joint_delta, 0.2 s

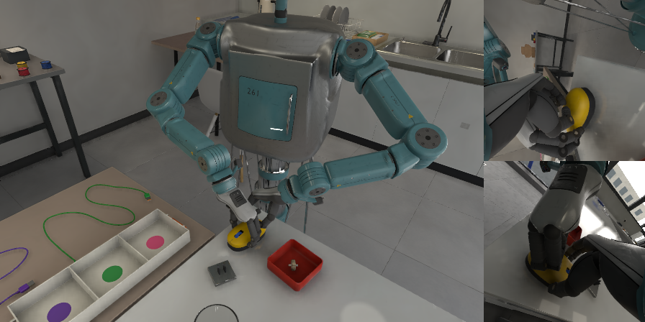R joints 64 8 -83 76 60 -47 1, 463 96 27, 1 1 -100, 39 92 1, 59, tips 15 10 124, 21 84 125, 4 83 125. L joints 53 50 -76 107 84 -34 -83, 437 107 42, 55 -22 -81, 38 93 0, 0, tips 18 -36 106, 19 -57 107, 6 -43 74. Torso joints 383. Base. Camera 1019 364 682, -74 -37 -56, -45 89 1

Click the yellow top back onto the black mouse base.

R495499498490503505492485t503532494i499480497m500489498 L492493497484505505485501t500500500i500499501m499500500 B500500500
